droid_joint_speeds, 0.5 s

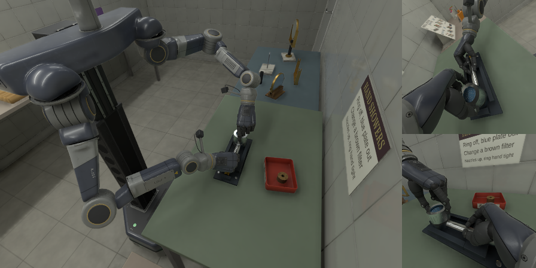R joints 47 33 -98 93 19 -25 65, 475 69 36, 5 72 -70, 98 11 18, 0, tips 17 38 123, 16 59 125, 6 44 68, -10 41 60, -22 40 55. L joints 54 81 -104 85 115 -53 -62, 480 173 71, 0 0 -100, -18 98 0, 35, tips 16 -13 124, 15 -81 126, 7 -45 63, -10 -43 56, -22 -42 51. Torso joints 623. Base. Camera 602 -474 702, -32 65 -69, 92 38 -6

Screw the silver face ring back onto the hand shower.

[0.01, -0.01, 0.00, 0.00, -0.01, 0.00, 0.00, 1.00, 0.000, 0.000, 0.000, 0.000, 0.000, 0.000, 0.000, 0.000, 0.002, 0.000, 0.000, 0.002, 0.000, 0.000, 0.000, -0.72, -0.02, 0.15, -0.88, 0.12, -1.28, -1.74, 0.79, -0.002, 0.000, 0.002, 0.000, 0.000, 0.000, 0.000, 0.000, 0.000, 0.000, 0.000, 0.000, 0.000, 0.000, 0.000, 0.001, 0.000, 0.000, 0.000]
